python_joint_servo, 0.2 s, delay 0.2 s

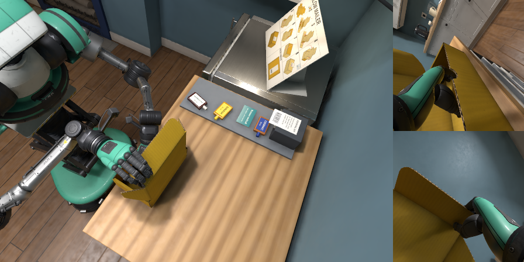R joints 87 40 -68 118 -4 -79 74, 633 -90 1096, 82 -6 -57, 57 -4 82, 2, tips 14 38 123, 16 55 124, 5 56 123, -12 56 122, -27 56 109. L joints 65 19 -46 90 66 -74 -49, 572 -33 864, 34 -5 -94, 5 100 -3, 92, tips 10 8 124, 18 -100 125, 4 -99 126, -13 -101 122, -28 -99 105. Torso joints 174. Base. Camera 815 -237 1724, -17 45 -87, 88 46 6
right.servo_j([1.519, 0.698, -1.186, 2.064, -0.075, -1.383, 1.293])
right.gripper.move(0.002)
right.move_thumb(0.014, 0.038, 0.123)
right.move_index(0.016, 0.055, 0.124)
right.move_middle(0.005, 0.056, 0.123)
right.move_ring(-0.012, 0.056, 0.122)
right.move_little(-0.027, 0.056, 0.109)
left.servo_j([1.132, 0.328, -0.803, 1.578, 1.145, -1.289, -0.863])
left.gripper.move(0.092)
left.move_thumb(0.010, 0.008, 0.124)
left.move_index(0.018, -0.100, 0.125)
left.move_middle(0.004, -0.099, 0.126)
left.move_ring(-0.013, -0.101, 0.122)
left.move_little(-0.028, -0.099, 0.105)
torso.move(0.174)
base.move(0.000, 0.000, 0.000)

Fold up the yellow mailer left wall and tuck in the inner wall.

right.servo_j([1.543, 0.842, -1.010, 2.087, 0.356, -1.350, 1.129])
right.gripper.move(0.026)
right.move_thumb(0.015, 0.025, 0.124)
right.move_index(0.019, 0.067, 0.125)
right.move_middle(0.004, 0.068, 0.125)
right.move_ring(-0.012, 0.069, 0.122)
right.move_little(-0.027, 0.070, 0.109)
left.servo_j([1.120, 0.323, -0.809, 1.547, 1.149, -1.277, -0.887])
left.gripper.move(0.077)
left.move_thumb(0.015, 0.002, 0.126)
left.move_index(0.020, -0.097, 0.126)
left.move_middle(0.004, -0.098, 0.126)
left.move_ring(-0.013, -0.100, 0.122)
left.move_little(-0.028, -0.100, 0.105)
